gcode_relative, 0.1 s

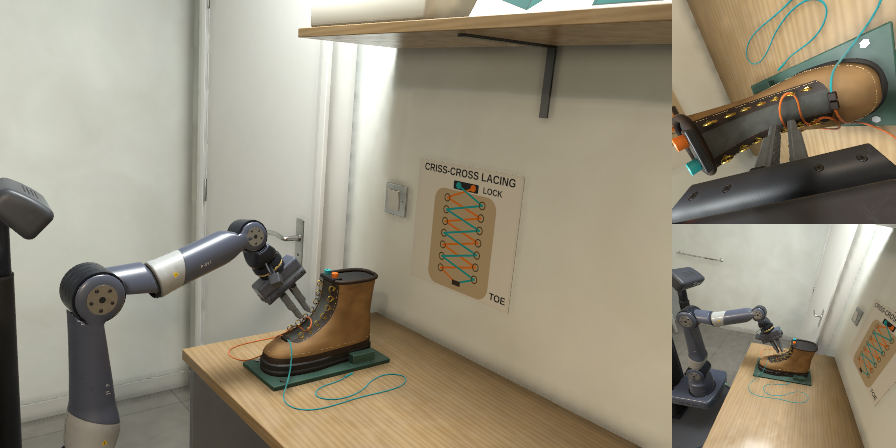R 534 7 136, 58 -12 -80, -81 1 -59, 13. Base. Camera -205 -1167 642, 56 80 -21, 83 -56 6

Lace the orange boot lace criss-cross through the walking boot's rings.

G91 G1 X-1.1 Y7.0 Z0.6 A-1.0 B0.3 C-0.8 S20.3
